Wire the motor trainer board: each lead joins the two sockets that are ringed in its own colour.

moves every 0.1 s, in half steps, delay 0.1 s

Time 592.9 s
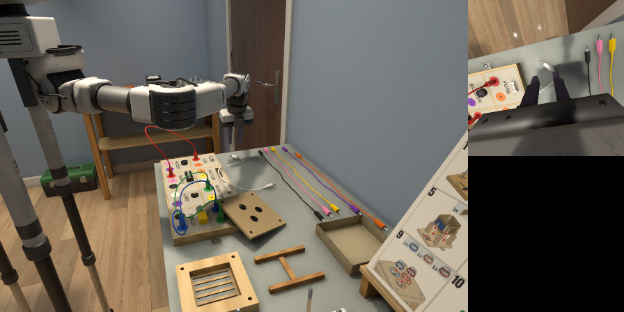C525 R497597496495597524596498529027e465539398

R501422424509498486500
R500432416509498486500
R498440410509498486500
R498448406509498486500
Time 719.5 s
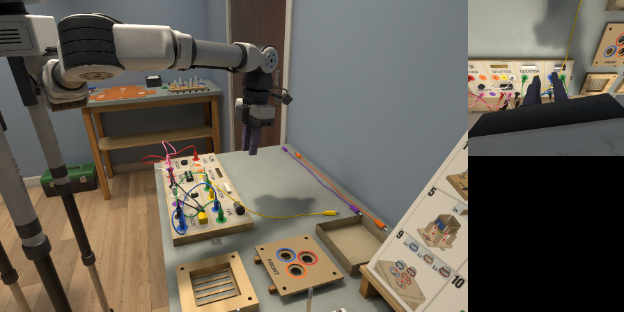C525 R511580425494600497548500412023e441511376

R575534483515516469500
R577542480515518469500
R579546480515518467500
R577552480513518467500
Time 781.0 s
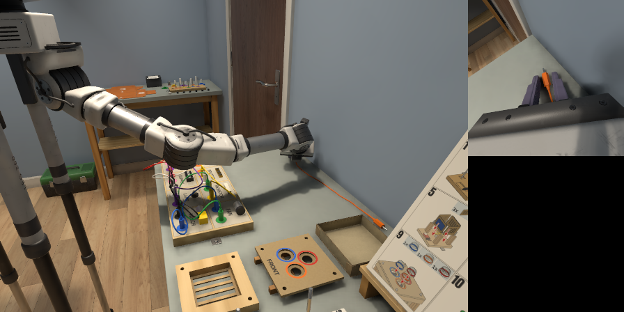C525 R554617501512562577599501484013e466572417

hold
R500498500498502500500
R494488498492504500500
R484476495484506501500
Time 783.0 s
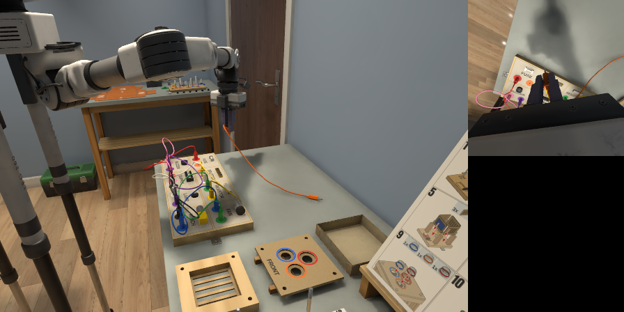C525 R487584484495599489585499447012e465514405

R421498482469514523500
R429508485469514523500
R439522487469514525500
R450534490471512525500
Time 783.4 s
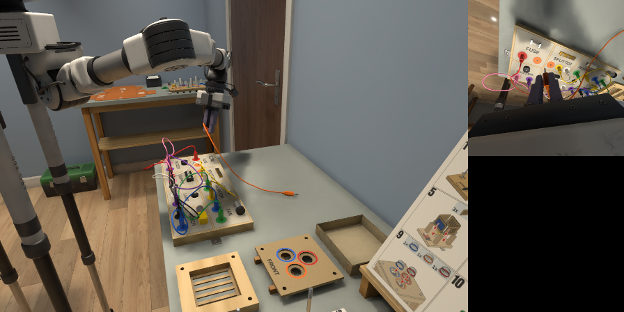C525 R472586480477592469579500438012e467513412

R462546492471512525500
R472554493473512523500
R482562495481510517500
R488562499488506509500
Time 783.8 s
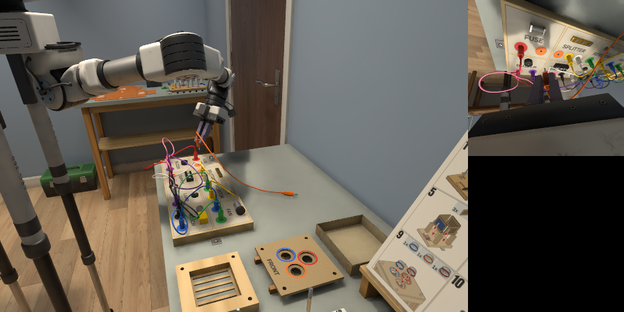C525 R466597479459580456573500432012e472521421

R494548498
R498532500500500500500
R500518500
R500508502
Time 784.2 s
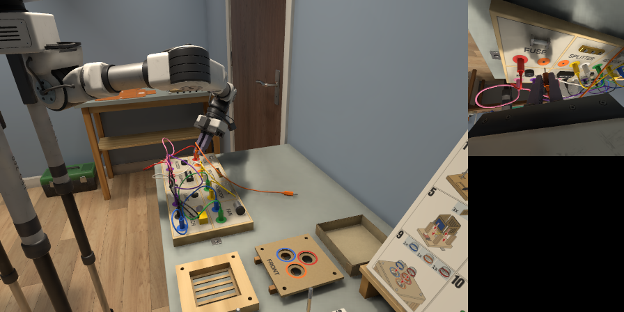C525 R465605478458579455573500431012e473526423

hold
R500500500
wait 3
R500504498
R500508498
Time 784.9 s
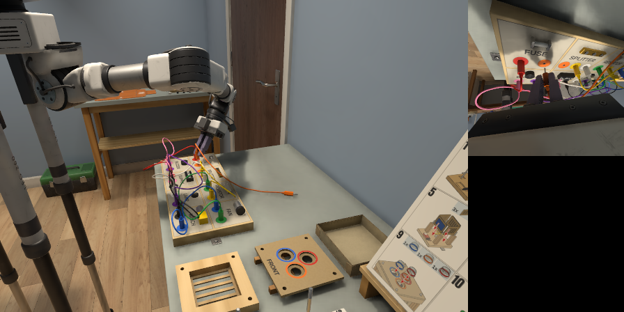C525 R465605479458579455573500431012e473526423

R500512498
R502512500
R500512500
R500512500
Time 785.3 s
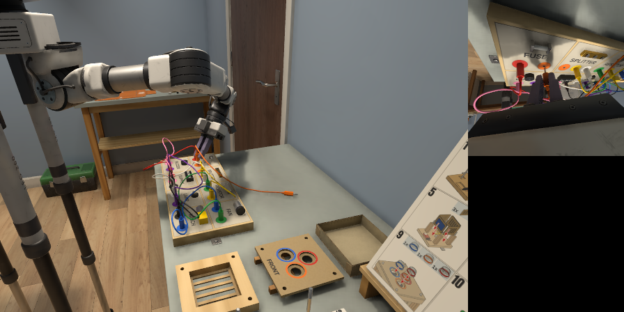C525 R465607478458579455573500431012e474527423

R500512500
R500512500
R500514500
R500516500
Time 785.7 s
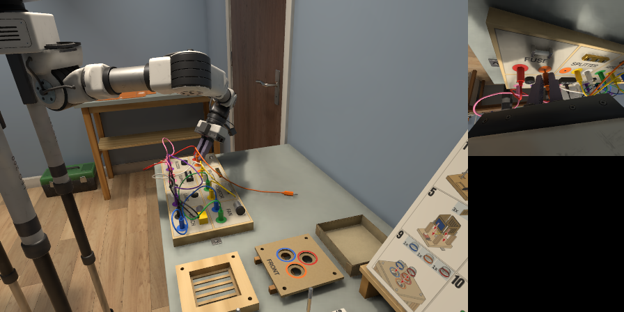C525 R465609478458579455573500431012e474529424

R500516500
R500520498
R500522498
R500526498
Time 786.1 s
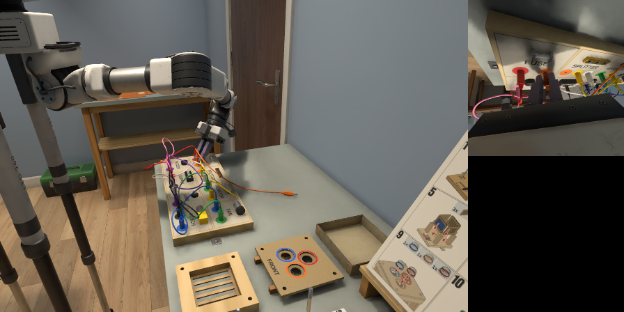C525 R465611478458578455573500431012e474530424

R500526498
R500528498
R502502500500500500500
R500498500502500498500
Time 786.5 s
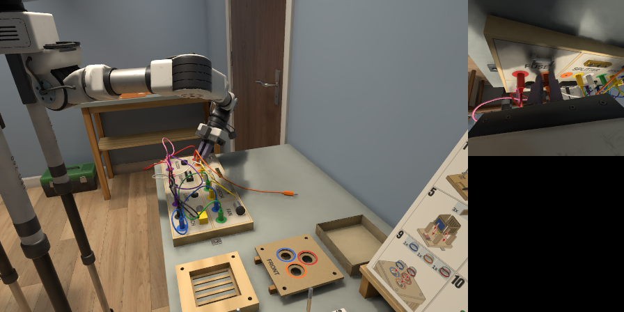C525 R465612478457578454573500431012e474531425

R500496500502500498500
hold
hold
hold
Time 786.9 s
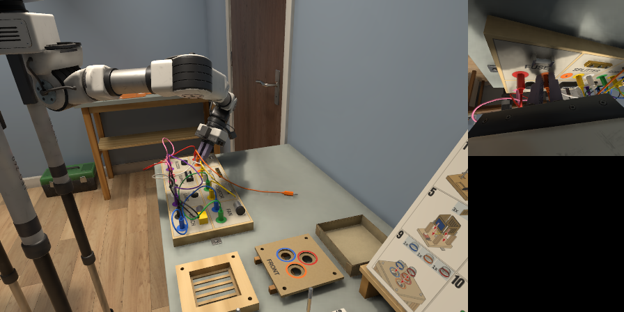C525 R465612478458579455573500431012e474530424

R500498498
R500500498
R500500500500500500500
hold
hold
R500500498500500500511
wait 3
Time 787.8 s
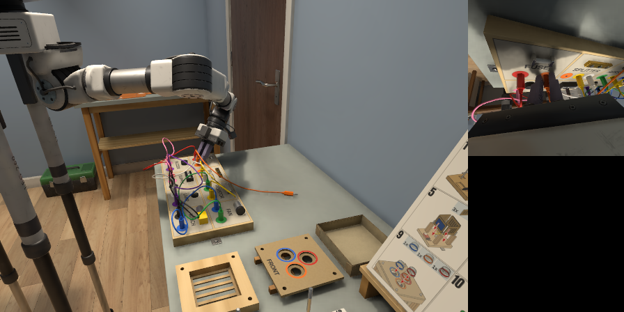C525 R465612478458579455573500431023e474530424

hold
hold
R502488504
R506464506
R512440507504504494500
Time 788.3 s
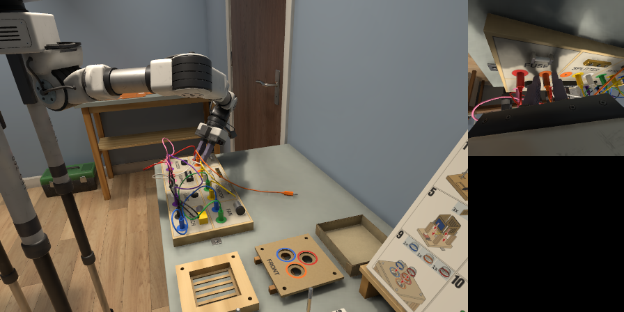C525 R466609479458579455573500431023e474528424

R520426505511512487500
R526424499517518481500
R532430495521522479500
R536438490521522475500
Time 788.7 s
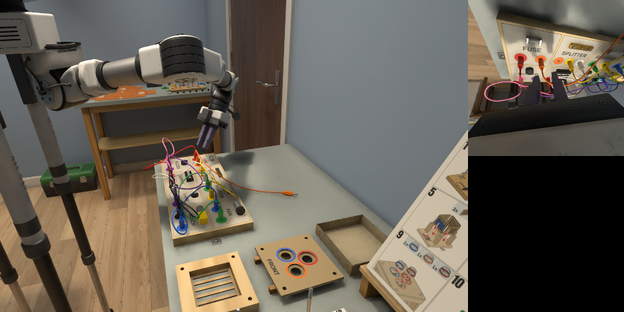C525 R471594479464588469565500424023e469517414

R541444484521524473500
R547452478519524473500
R553458472519522473500
R557464469517522473500e461492436
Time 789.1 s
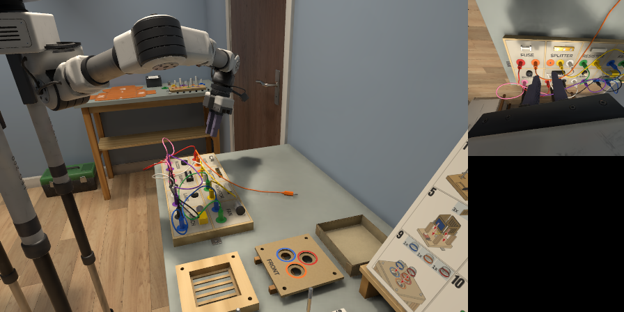C525 R480584475478597487551500414023e461509400

R562470463517522471500e463516432
R566478459515524469500e463518438
R570484455513524469500
R570492455511522469500
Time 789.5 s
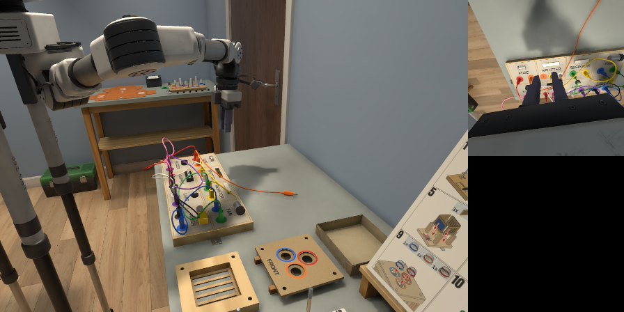C525 R493578466498600499536500407023e453511388

R572498453511522467500
R572506451511522467500
R570512451509522468500
R568520453507524468500
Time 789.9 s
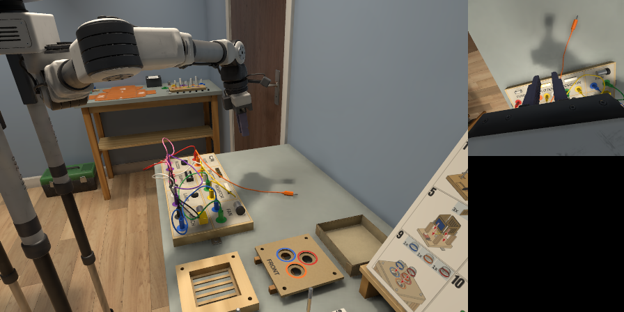C525 R508579456521598505521500402023e446512379

R566526455504524466500
R562532455502522466500
R558534457502522466500
R552540462502522466500
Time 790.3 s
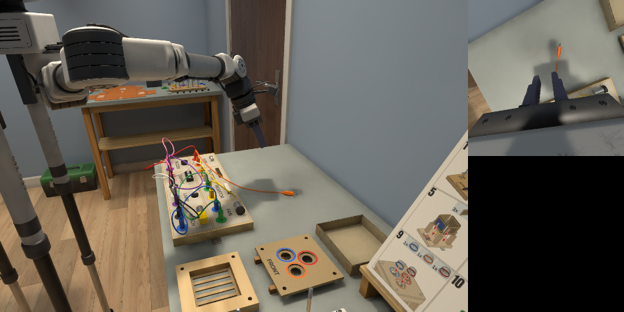C525 R521585447544590502504500400023e442515375

R546544464500524466500
R541550468498524466500
R535552474496522466500
R527554481494522466500e520548507
